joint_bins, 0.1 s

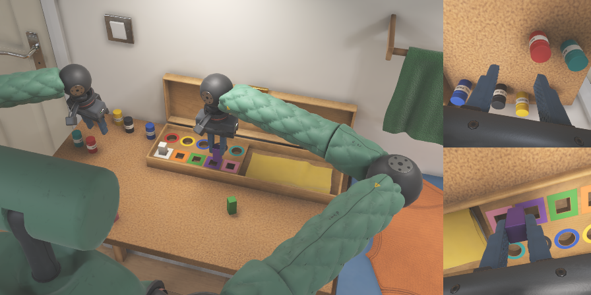R joints 91 35 -88 106 -89 92 -107, 741 -61 908, 0 0 -100, 4 100 0, 21. L joints 97 62 -97 116 82 -79 43, 736 321 903, 23 -2 -97, 21 98 2, 44. Torso joints 550. Base. Camera -289 -382 1882, 71 21 -67, 29 -96 0

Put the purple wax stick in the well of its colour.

128 125 128 124 128 128 125 41 127 131 128 128 126 128 137 106 127 128 128 128
